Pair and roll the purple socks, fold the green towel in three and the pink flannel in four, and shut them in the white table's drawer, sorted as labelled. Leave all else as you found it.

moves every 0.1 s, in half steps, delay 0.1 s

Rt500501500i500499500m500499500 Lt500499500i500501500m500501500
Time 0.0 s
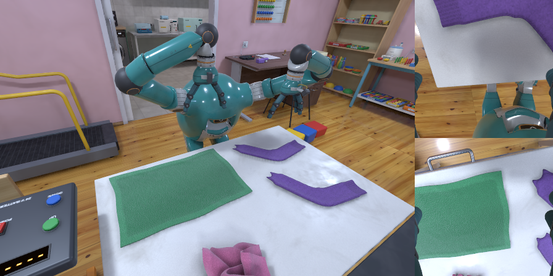C533 R504577420500600500593500536126t500425646i512574647m488574647e438555418 L589592441500600500407500464126t500575645i512426647m488426647e640559490

R524512485500510500500t500509500i500491500m500491500e520506487 L517506476497500499500t500491500i500509500m500509500
R560528464499528498500t500512500i500488500m500488500e551510471 L544514437495500498500t500488500i500512500m500512500
R586540449499538498500t500511500i500489500m500489500e566506470 L562520411495500498500t500489500i500511500m500511500
R592542448499540498500t500508499i500490499m500490499 L566522405493500499500t500491500i500511500m500511500
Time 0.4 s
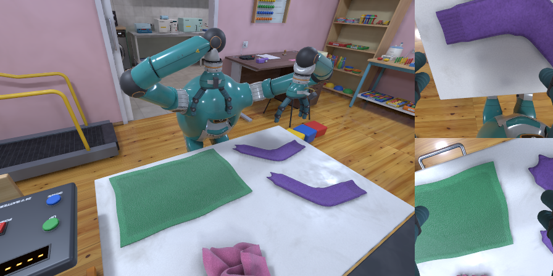C533 R512581415500600500597500523112t500435646i512564647m488564647e443556415 L595594432501600498407500464112t500566646i512436647m488436647e640561488

R590542448499540498500t500507500i500489500m500489500 L565522408492498497500t500493500i500511500m500511500
R590542448499540498500t500506500i500489500m500489500 L567522407491498496500t500494500i500511500m500511500
R590542447499540498500t500506500i500488500m500488500 L567522407489500497500t500494500i500511500m500511500e486510469
R591542446498540496500t500507500i500489500m500489500 L566520405490500498500t500494500i500511500m500511500
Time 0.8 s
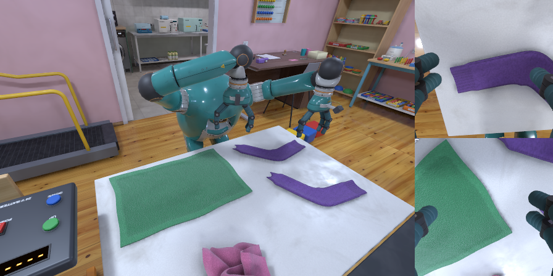C533 R535592402500600499599500489089t500444646i512550647m488550647e464558409 L612600409502600492407499463089t500556646i512450647m488450647e638566479

R591540446498540496500t500508500i500489500m500489500e577510496 L566520405492500497500t500493500i500511500m500511500
R590540447498540496500t500508500i500488500m500488500e583512500 L566522405491500496500t500492500i500511500m500511500
R587540450498538496500t500508500i500495500m500495500e585516503 L562520411489498497500t500491500i500505500m500505500
R580538454498534496500t500509500i500495500m500495500e581518508 L557518419492498497500t500491500i500505500m500505500
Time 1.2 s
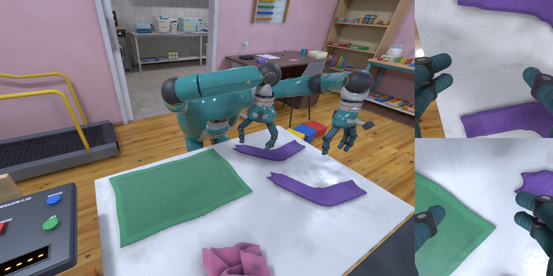C533 R555601391502600499592498460068t500453646i512537647m488537647e483561409 L626604389504599486407498463068t500547646i512461647m488461647e630569468

R571536459498532496500t500509500i500497500m500497500 L552520423492500497500t500491500i500504500m500504500
R560540464499528498500t500509500 L544528432492500497500t500491500
R550544470501522497500t500502499i500496499m500496499 L537534445494500497500t500498499i500504499m500504499
R531552482499512498500t500502500i500499500m500499500 L523546466t500498500i500501500m500501500
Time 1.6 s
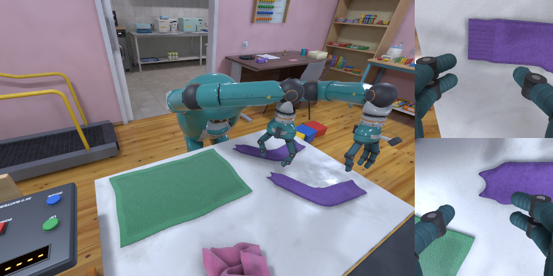C533 R568610383503600498581497442055t500462646i512535647m488535647e498567411 L636610375505598482407498462055t500538646i512465647m488465647e617574455

R513554491499506498500t500504499i500497499m500497499 L509552482t500496499i500504499m500504499
R505534497t500510499i500494499m500494499 L505534493497500499500t500490498i500507499m500507499
Rt500502500i500501500m500501500 L501510497t500498500i500501500m500501500
Li500497500m500497500
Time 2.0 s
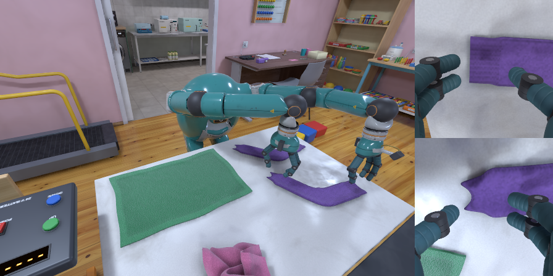C533 R570618382503600498580496439046t500467645i512531646m488531646e499570410 L638618373506598481407499463045t500533645i512470646m488470646e618577455

hold
R500504500t500504500i500496500m500496500 L500504500t500496500i500503500m500503500
R501524502498500501500i500497500m500497500 L503524501i500504500m500504500
R504544503498502501500t500503500e495512494 L504544503t500497500i500503501m500503501
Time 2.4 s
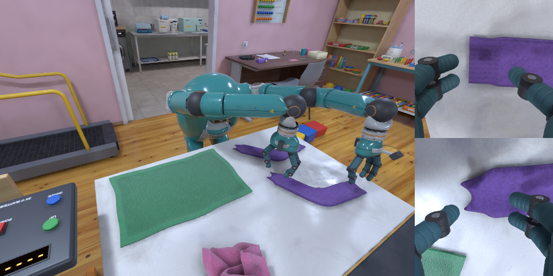C533 R570619382503600498580496440048t500467645i512532646m488532646e499571409 L638619373506598481407499463048t500533645i512468646m488468646e619578455

R503548501t500504500i500497500m500497500 L503548501t500496499i500502500m500502500
R500536500t500510498i500492499m500492499 L502538499t500490498i500507499m500507499
R497520499t500502500i500498500m500498500 L499520498t500497500i500502500m500502500
Rt500498500 Lt500502501m500501501
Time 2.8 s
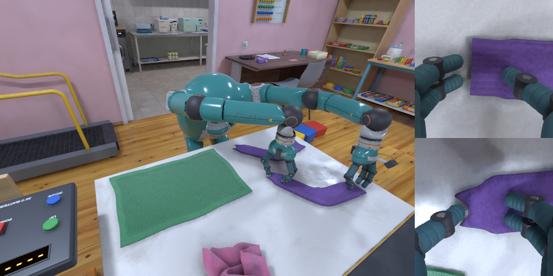C533 R570627382503600497579496439037t500473645i512527646m488527646e498573408 L639626373507598481407499463036t500526644i512473646m488471646e624581457

R503510496m500503501 Lm500500501
Rt500495502i500503501 Li500498500
Rt500495502 Lm500500502
Rt500501502i500497501m500497501 Lt500496500i500504500m500503501
R502508499t500503501i500495500m500495500 L496510497501502502500t500495500
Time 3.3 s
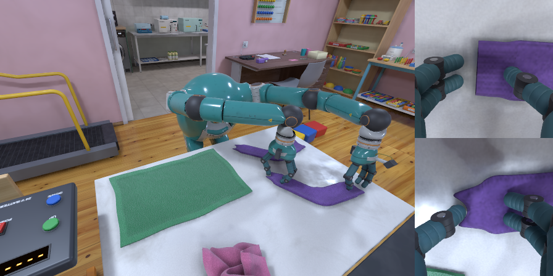C533 R570627382503600497579496439039t500472645i512529647m488528647e498574408 L638626373507598481407499463041t500530646i512471646m488471646e623581457

R504504495t500504501 L495508496t500495500m500504501
Rt500505500i500494500m500494500 L494508497t500495500i500505500
R506506495t500506500i500495500m500494500 L493508495t500495500i500505500
R506506495t500506500i500495500m500495500 L493508495t500495500i500505500
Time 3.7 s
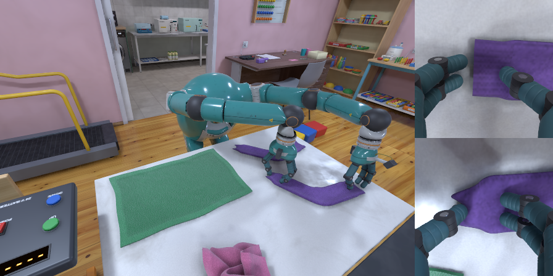C533 R571626382503600497579496439031t500475646i512523647m488523647e499574408 L638626373507598482407500463032t500523646i512477647m488470647e623581456

R506506495t500506500i500494500m500494500 L493508495t500495500i500505500m500501500
Rt500506500i500495500m500494500 L491508496t500495500i500505500
R504506495t500506500i500495500m500494500 L491508496t500495500i500505500
R506506495t500506500i500494500m500494500 L493508495t500495500i500505500m500501500
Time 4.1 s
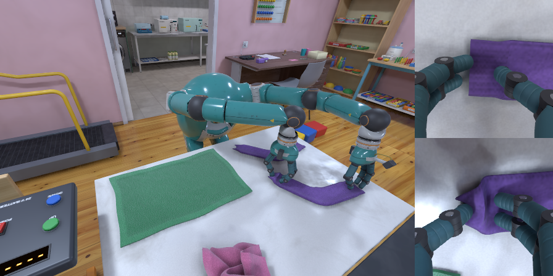C533 R572626381503600497579496439019t500481646i512517647m488516647e500574409 L637626373507598481407500463024t500517646i512483647m488468647e622581456

R506506495t500506500i500495500m500494500 L493508495t500495500i500505500m500501500
R504506495t500506500i500495500m500494500 L493508495t500495500i500505500m500501500
R504506495t500506500i500495500m500494500 L493508495t500495500i500505500m500501500
R504506495t500506500i500495500m500494500 L493508495t500495500i500505500m500501500
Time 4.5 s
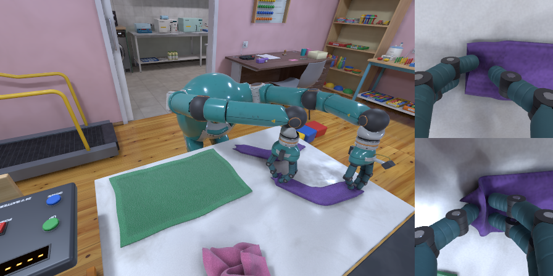C533 R573626380503600497579496439006t500488646i512511647m488510647e502575409 L636626372507598482407500463018t500512646i512488647m488465647e622581456

R504506495t500506500i500495500m500494500 L494508497t500495500i500505500m500501500
R504506495t500506500i500495500m500494500 L494508497t500495500i500505500m500501500
Rt500507499i500494500m500494499 L494508497t500495500i500505500m500500501
R504508498t500503499i500494500m500494499 L494508497t500495500i500505500
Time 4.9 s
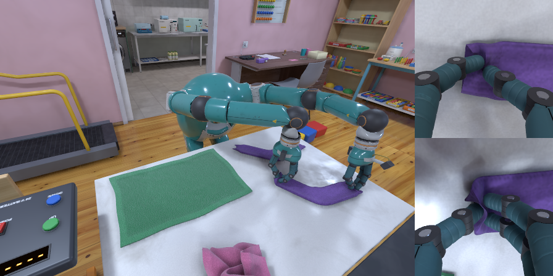C533 R574626380503600497579496439000t500491647i512507647m488506648e503575410 L635626372507598481407500464011t500506646i512493647m488461646e621581455

R504506498t500505498i500498499m500496499 L496504497t500496500i500506500m500500501
R502488499t500511495i500493496m500492496 L497488499t500496498i500504498m500505500
R500468504t500518492i500489494m500488494 L498466505t500490495i500508496m500511499
R498452514t500521489i500486493m500484492 L497444520t500485492i500512494m500514498
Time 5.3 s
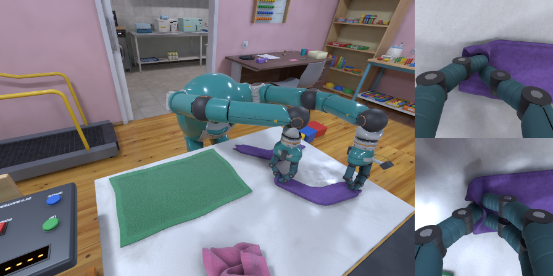C533 R574625379503600497579496439000t500491647i512506647m488505648e503575410 L634625372506598482407499464007t500503646i512496648m488461647e621581455

R494448528 L494440537t500488494i500511495m500509499
R488450542500498500500e479460504 L487448554501498502500t500488493i500513494m500507498
R479456551500494500500 L477460568504494503500t500502501i500504499m500503501
R465468559500490500500 L464474577507488505500t500506501i500500499m500503501
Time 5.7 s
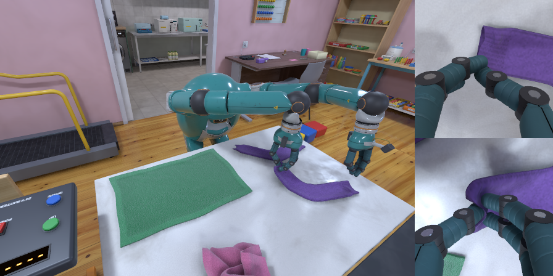C533 R572613387503600497580496440000t500493647i512505647m488505648e498566411 L632612381506598482407498462000t500499644i512496647m488474645e630573466

R469486541501490502500 L470490556507490505500
R487496514 L487500523m500504500
Lt500502501m500504501
R500502500502500499500 Lt500501501m500504500
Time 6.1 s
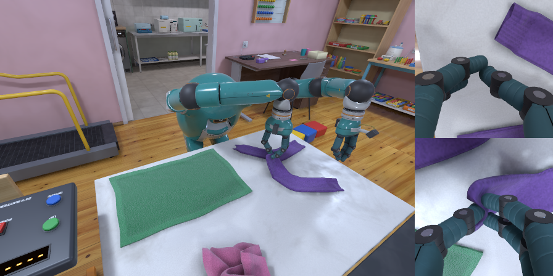C533 R567610393503600497583496444000t500493647i512505647m488505648e493564410 L627610390504599485410497457001t500504645i512496646m488477646e634572470

Lm500505500
R499500498 Lm500506500
hold
Lm500505500
